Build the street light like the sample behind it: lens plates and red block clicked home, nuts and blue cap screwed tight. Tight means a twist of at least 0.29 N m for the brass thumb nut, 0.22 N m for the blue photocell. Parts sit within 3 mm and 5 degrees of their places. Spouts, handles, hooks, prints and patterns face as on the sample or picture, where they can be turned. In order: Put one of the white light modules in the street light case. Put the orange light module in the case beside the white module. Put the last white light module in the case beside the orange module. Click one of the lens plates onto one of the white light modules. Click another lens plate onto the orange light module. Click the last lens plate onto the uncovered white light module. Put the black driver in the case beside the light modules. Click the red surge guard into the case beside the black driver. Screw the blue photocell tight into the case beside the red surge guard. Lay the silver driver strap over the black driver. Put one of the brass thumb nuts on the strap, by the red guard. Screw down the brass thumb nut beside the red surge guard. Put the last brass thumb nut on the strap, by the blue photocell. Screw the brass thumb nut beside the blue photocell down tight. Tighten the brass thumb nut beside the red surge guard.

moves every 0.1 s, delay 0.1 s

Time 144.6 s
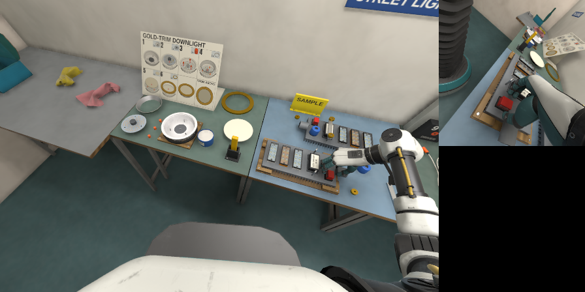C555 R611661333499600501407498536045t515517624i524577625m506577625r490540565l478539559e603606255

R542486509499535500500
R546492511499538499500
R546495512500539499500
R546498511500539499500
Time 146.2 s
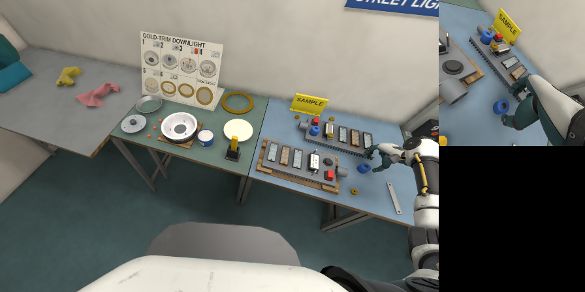C555 R654663344500600500503500600051t515514624i523580625m506580625r490541566l479539559e606601258

hold
R498500499
R498502499
R498508499
R499513499
R499517499
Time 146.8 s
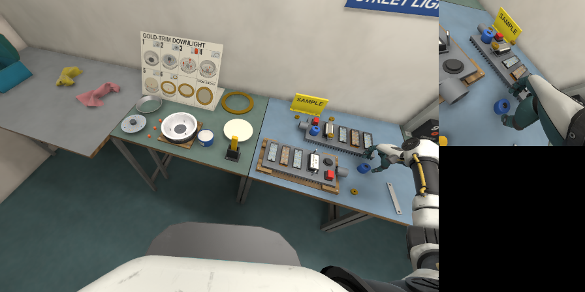C555 R654665344500600500503500600051t515514624i523580625m506580625r490541566l479539559e605602259

R499516500
R498511499
R498505500
hold
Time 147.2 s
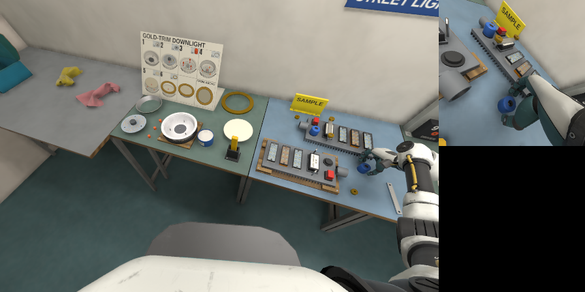C555 R654671344500600500503500600051t515514624i523580625m506580625r490541566l479539559e603603263

hold
hold
R498498498
Rt500506500i500495500m500495500
hold
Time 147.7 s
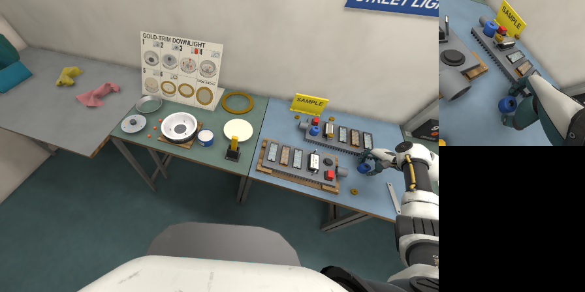C555 R654672344500600500503500600051t515514624i523580625m506580625r490541566l479539559e602603263

Rm500495500
Rt500504500i500495500m500495500
Rt500503500i500495500m500495500
Rt500503500m500495500
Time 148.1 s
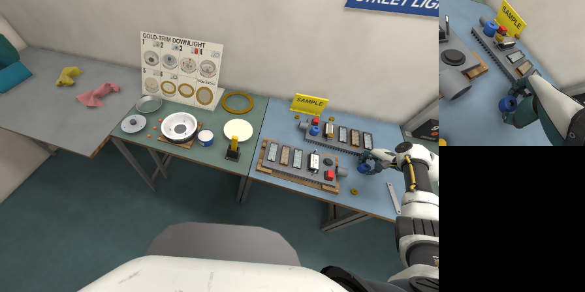C555 R654672344500600500503500600039t515520624i523574625m506574625r490541566l479539559e602603263

Rt500499500i500495500m500495500
Ri500495500m500499500
Ri500495500m500501500
Rt500503500i501500500m500499500
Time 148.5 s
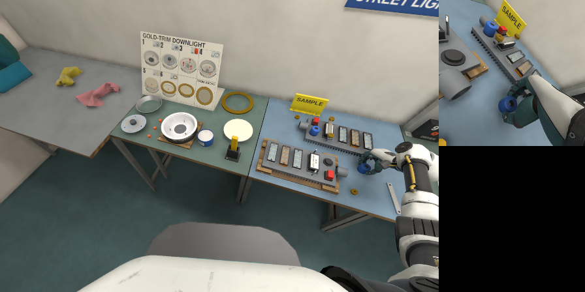C555 R654672344500600500503500600034t515519624i523569625m506569626r490541566l479539559e603603263

Rt501509499i500499499m500496499r500500499l500500499
Rt501511498i500498499m500495498r500500497l501500497
Rt500507499m500496499
Rt500507499i499496499r500500497
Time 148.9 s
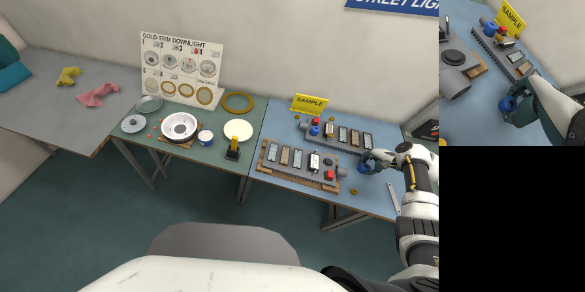C555 R654672344500600500503500600032t515521624i524569625m506569625r490541565l479539558e603603263

Rr500500497l501500497
hold
Rr500500497
Rt501508499r500500497l500500498
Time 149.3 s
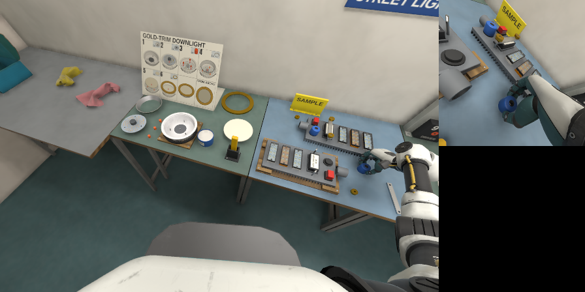C555 R654672344500600500503500600032t515521624i523569625m506569625r490540561l479539555e603603263

hold
Rm500496498r500501497l500501498
R498497499m500495498
Rt500509498
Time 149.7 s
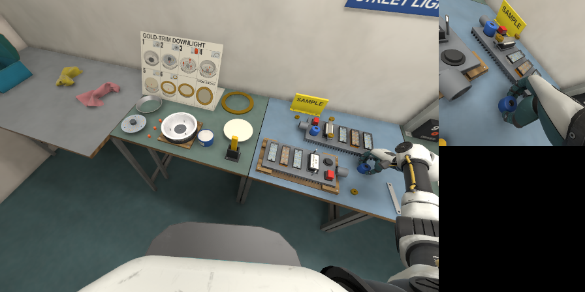C555 R654672344500600500503500600032t516521624i523569625m506568625r490540558l479539553e602603263

Rr499501499l500501499
Ri500496499
Rr500501499
Rt500510498r500502499l500501499
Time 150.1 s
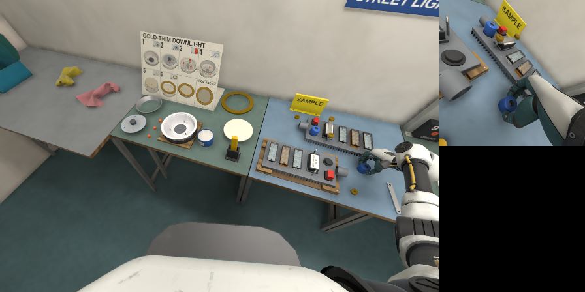C555 R654672344500600500503500600032t516521624i524569625m506568625r490542557l479541551e602603263

R497491499500499499500i499495499
R495480499500497499500l500501500
R487468500500489500500
R475460501500478500500
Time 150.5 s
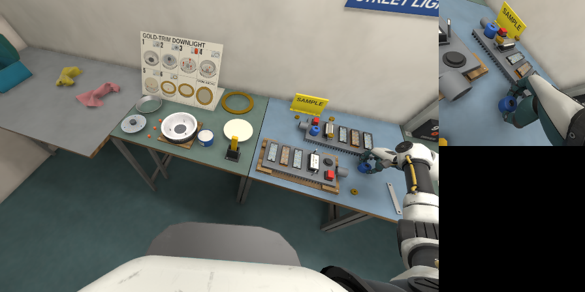C555 R654669344501600500502500600032t515521624i524568625m506568625r490543556l478542551e603603261

R464461503500468500500
R458469503500463500500t501511498
R456480505500460501500
R455487505500459501500
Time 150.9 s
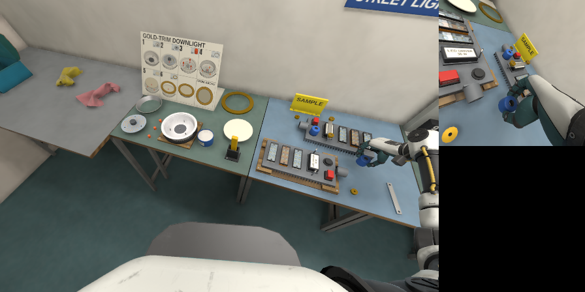C555 R642656345501600500466500594032t515521624i524568625m506568625r490543556l478542551e607600258

R454494506500458501500
R454499505499458500500
R457505504499462500500
R464509503500468501500
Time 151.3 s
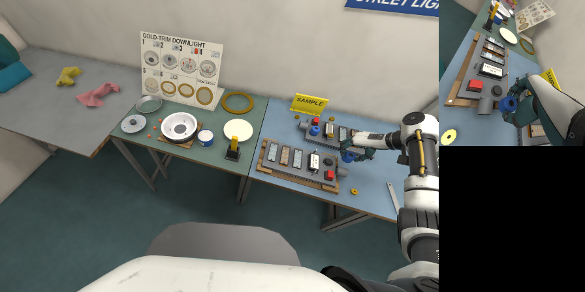C555 R626654347501600500422501562032t515521624i524568625m506568625r490543556l478542551e602600269

R474512501500478501500
R485511500500488500500
R493507499499495500500
hold
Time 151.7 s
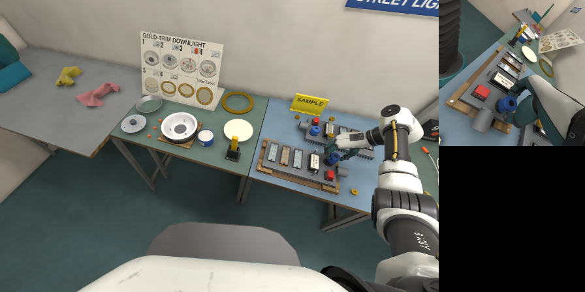C555 R615658348500600500406500533032t516521624i524568625m506568625r490543556l478542551e595601278

hold
hold
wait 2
R499499499
R499500500501500500500
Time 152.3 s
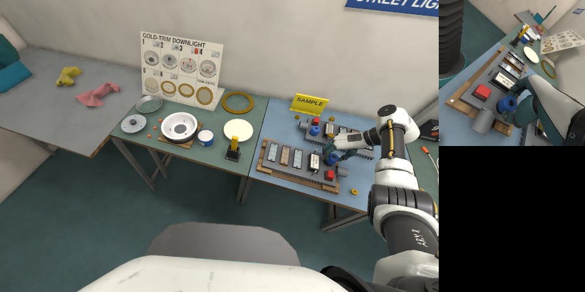C555 R615660348500600499405500532032t515521624i524568625m506568625r490543556l478542551e594600280

R499501501
R498502500
R498504499
R498504498
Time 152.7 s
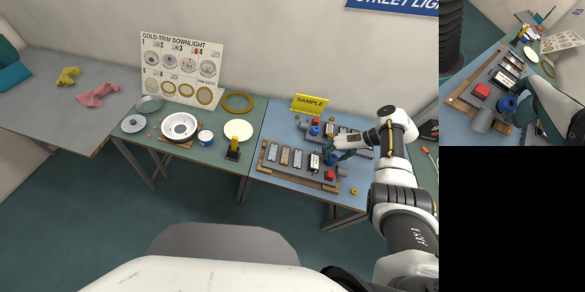C555 R615661349500600500405500532032t516521624i524568625m506568625r490543556l478542551e593600281

R499503498
R499501499
hold
R499498498
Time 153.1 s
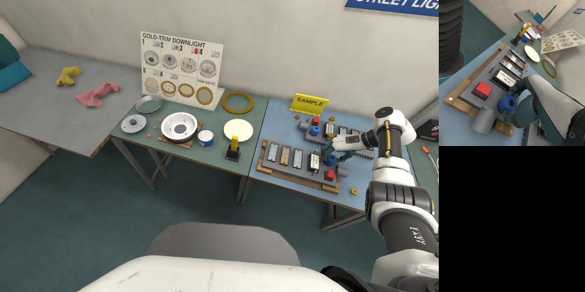C555 R615663349500600500405500532032t516522624i524569625m506568625r490543556l478542551e593600281

hold
hold
hold
hold
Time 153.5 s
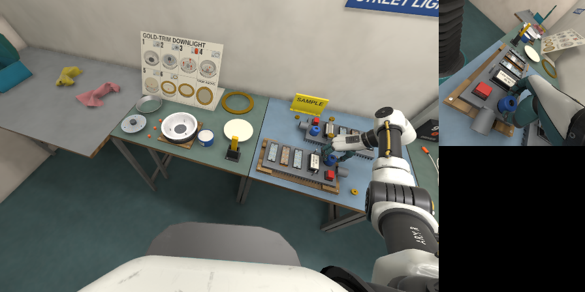C555 R615662348500600500405500532032t516522624i524569625m506569625r490543556l478542551e593600281

hold
R499498499500504499500t500513497i499493498m500493498
R499498499500508499500t501521495i499489498m500490497
R499498499500513500500t501523494i499488497m499489496
R499498499501516500500t502524494i498488497m499488496
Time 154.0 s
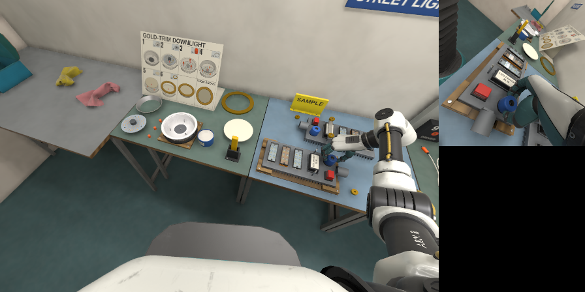C555 R615662349501600500409501541031t515522624i524568625m506568625r490543556l478542551e594602277

R499498499501518500500i498488497
R499498499501519500500
R499498499500520500500
R499498499500521500500
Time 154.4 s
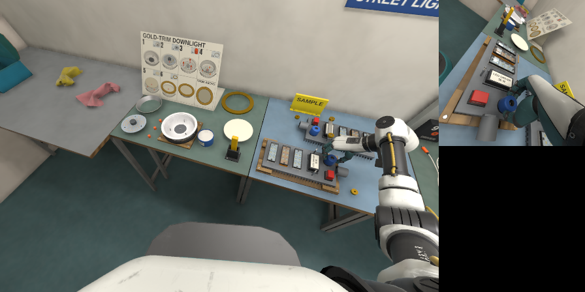C555 R615662349500600500420500559030t514523624i524568625m506568625r490543556l478542551e596606270

R499498499500522500500
R499498499500523500500
R499498499501524500500
R499498499501524500500
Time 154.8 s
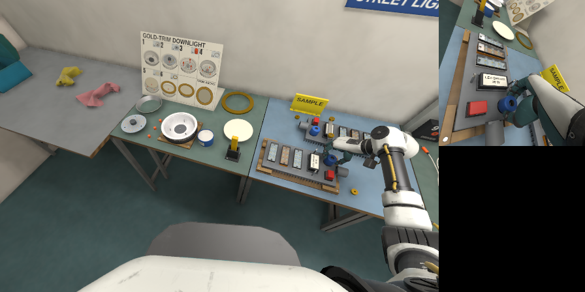C555 R615662349500600500441500580030t514523624i524568625m506568625r490543556l478542551e598609260

R499498499500525500500
R499498500500525500500
R499498500500526500500
R499498499500527500500t504524493i498487496
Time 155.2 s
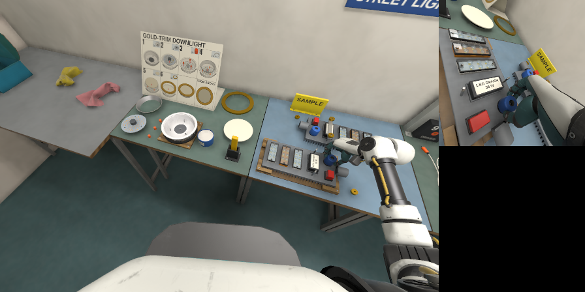C555 R615662349500600500470500596030t514523624i524568625m506568625r490543556l478542551e598612251

R499498499500529499500
R499498499500530499500
R499499499500532500500
R499498499500533500500
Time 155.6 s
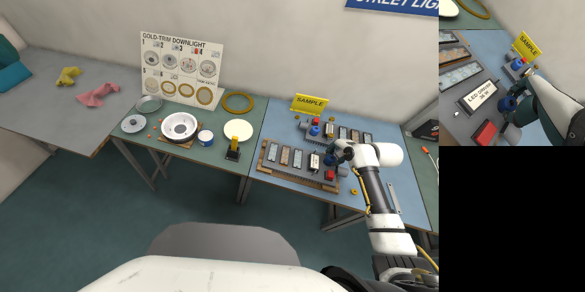C555 R615662349501600500509500600030t515523624i524568625m506568625r490543556l478542551e593617247

R499498499500535500500
R499498499500537499500
R499498499500538500500
R499498499500538500500
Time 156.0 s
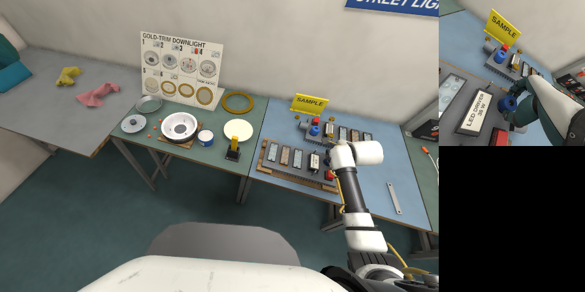C555 R615663348501600500554500584030t515523624i524568625m506568625r490543556l478542551e584623249

R499499499500537500500
R499498499500537499500
R499498499500536499500
R499498499500536500500
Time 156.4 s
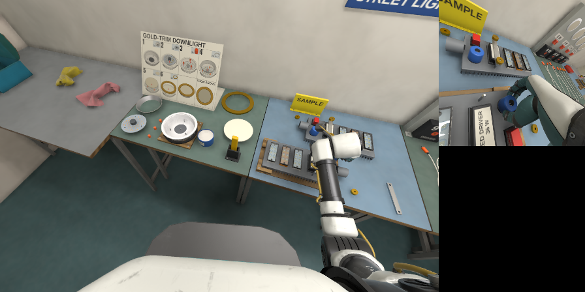C555 R616663348501600500588499548030t515523624i524568625m506568625r490543556l478542551e573626258

R499498499500536500500
R499498499500536500500
R499498499500536500500
R499499499500536500500
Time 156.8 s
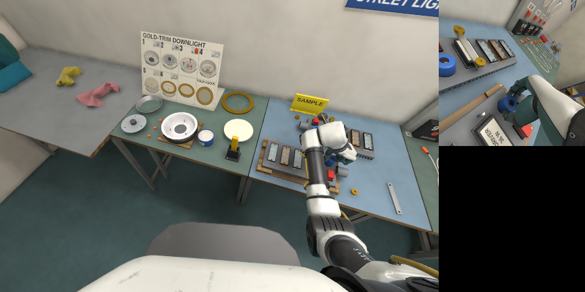C555 R616663348501600500600499502030t516523624i524568625m506568625r490543556l478542551e566624269

R499498499500536500500
R499498499500534500500
R499498499500533500500
R499498499500532500500
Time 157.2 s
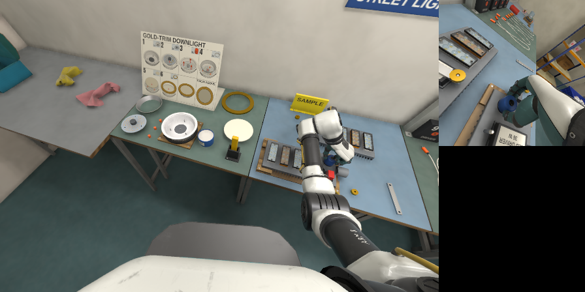C555 R616663348500600500587500451030t515523624i524568625m506568625r490543556l478542551e564615285

R499498499500530500500
R499498499500528500500
R499498498500526500500
R499498498500523500500
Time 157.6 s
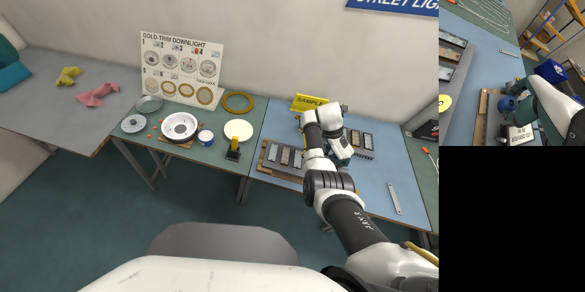C555 R616663348500600500566500425030t515523624i524568625m506568625r490543556l478542551e564608293

R499498498500515500500
hold
hold
hold
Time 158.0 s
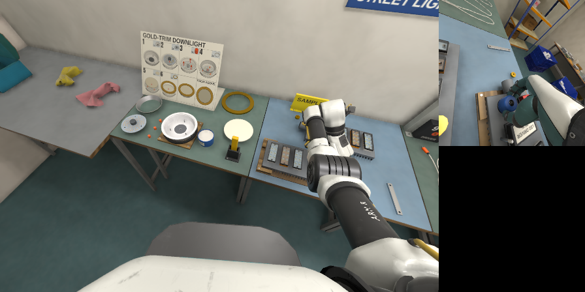C555 R616663348500600500551500414030t516523624i524568625m506568625r490543556l478542551e565600299

Rt501512497i499493498m500494498
Rt500501500i500500501m500500501
Rt500498500i500502500m500502500
Rt500497500i500504500m500504500
Rt500494499i500509499m500510499r500499502l500499501
Rt500494500i500508500r500498505l501498505
Rt500497500i500505500m500505500r500499504l500499503
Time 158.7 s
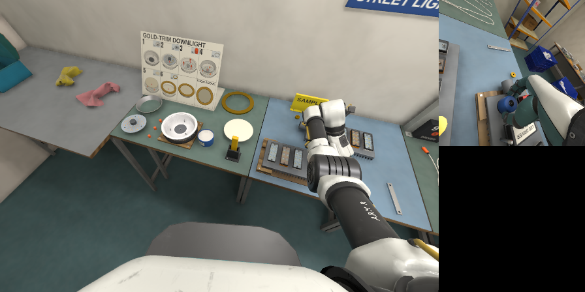C555 R616663348500600500552499414043t515517624i524575625m506575625r490543557l478541551e565600299

Rr500497504l501498506
Rt500502500r500498504
hold
Rl500500502
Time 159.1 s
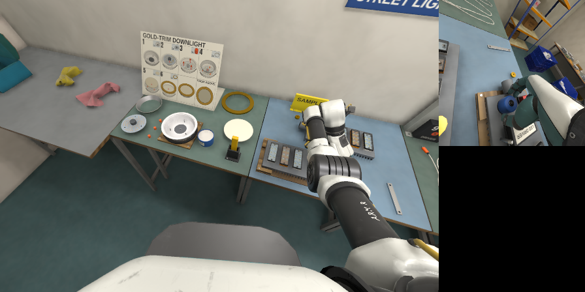C555 R616663348500600500552499414047t515515624i524578625m506578625r490540562l479539557e565600299

R499498499r500500502
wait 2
R499498499500489500500r500501501
R499498499500479500500
R498499498500471500500
